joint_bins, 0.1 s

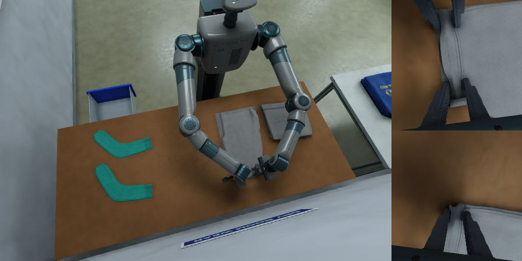R joints 78 14 -90 55 -89 78 -49, 746 -82 837, -5 14 -99, -100 0 5, 28. L joints 78 10 -90 52 90 -78 -49, 747 45 838, -5 -14 -99, -100 1 5, 28. Torso joints 724. Base. Camera 870 -409 2034, -37 13 -92, 24 97 4

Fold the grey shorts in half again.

128 129 128 129 128 128 128 51 128 128 128 128 128 128 128 52 128 128 128 128
